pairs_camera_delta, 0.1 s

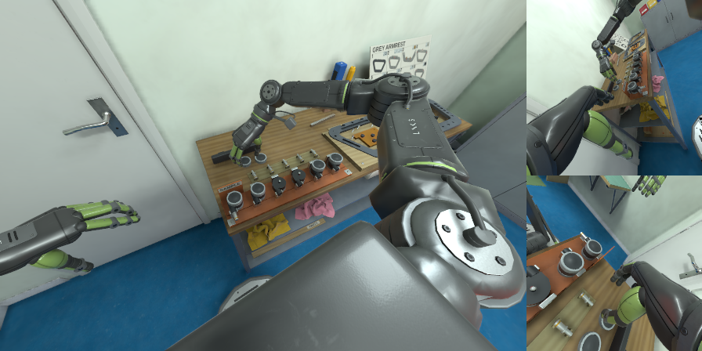R -54 -63 620, -5 57 82, -80 47 -38, 57, tips 15 11 124, 24 83 125, 7 83 125, -10 40 66, -21 39 59. L -304 131 349, 20 40 89, -61 77 -21, 96, tips 15 12 123, 21 -106 124, 4 -106 125, -13 -107 122, -28 -104 102. Base. Head -30 52. Camera 552, 0 -61 -79

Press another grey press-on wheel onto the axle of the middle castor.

R: position x=-12 y=-14 z=+44 rotation rx=-2.1 ry=-1.8 rz=-5.6 grip=+1 thumb thumb_x=+0 thumb_y=+0 thumb_z=+0 index index_x=+0 index_y=+0 index_z=+0 middle middle_x=+0 middle_y=+0 middle_z=+0 ring ring_x=+0 ring_y=+0 ring_z=+0 little little_x=+0 little_y=+0 little_z=+0 | L: position x=+0 y=+0 z=+0 rotation rx=+0.0 ry=+0.1 rz=+0.0 | base forward=+0 left=+0 turn_left=+0.0
